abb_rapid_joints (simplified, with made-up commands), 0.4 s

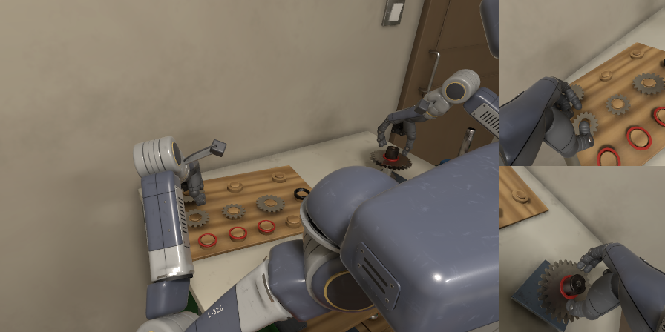R joints 56 76 -62 95 68 -81 11, 547 -258 943, 2 -1 -100, 95 32 1, 55, tips 15 12 124, 24 81 125, 7 82 126, -10 40 66, -21 39 60. L joints 66 52 -46 100 67 -87 5, 502 302 913, 6 -33 -94, -98 15 -11, 11, tips 17 -28 107, 18 -65 108, 6 -44 74, -10 -40 66, -21 -39 60. Torso joints 461. Base. Camera -189 441 1405, 81 -30 -51, -32 -95 4
T_ROB_R: MoveAbsJ [56.5,76.1,-62.1,95.0,68.0,-81.4,11.1], v10, fine, tool0;
T_ROB_R: g_MoveTo 54.9;
T_ROB_R: Set_thumb [14.8,11.9,124.4];
T_ROB_R: Set_index [23.8,81.3,125.5];
T_ROB_R: Set_middle [6.6,82.3,125.7];
T_ROB_R: Set_ring [-9.8,40.2,66.3];
T_ROB_R: Set_little [-21.1,38.8,60.0];
T_ROB_L: MoveAbsJ [66.3,51.9,-46.4,100.0,67.3,-86.5,5.2], v10, fine, tool0;
T_ROB_L: g_MoveTo 11.4;
T_ROB_L: Set_thumb [17.4,-28.2,106.5];
T_ROB_L: Set_index [17.5,-65.5,108.0];
T_ROB_L: Set_middle [6.4,-43.6,74.2];
T_ROB_L: Set_ring [-9.9,-40.1,66.1];
T_ROB_L: Set_little [-21.4,-39.0,59.5];
Set_torso [461.3];
Set_base [0.0,0.0,0.0];

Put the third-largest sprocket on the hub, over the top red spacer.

T_ROB_R: MoveAbsJ [55.3,79.6,-59.3,93.4,70.7,-84.0,11.3], v80, fine, tool0;
T_ROB_R: g_MoveTo 55.0;
T_ROB_R: Set_thumb [14.8,11.8,124.4];
T_ROB_R: Set_index [23.8,81.2,125.5];
T_ROB_R: Set_middle [6.6,82.5,125.7];
T_ROB_R: Set_ring [-9.9,39.7,65.9];
T_ROB_R: Set_little [-20.8,38.6,60.1];
T_ROB_L: MoveAbsJ [66.3,51.8,-46.5,100.0,67.2,-86.4,5.1], v10, fine, tool0;
T_ROB_L: Set_thumb [17.5,-28.0,106.6];
T_ROB_L: Set_index [17.5,-65.8,107.8];
T_ROB_L: Set_middle [6.4,-43.7,74.3];
T_ROB_L: Set_ring [-9.9,-40.2,66.0];
T_ROB_L: Set_little [-21.0,-39.0,59.5];
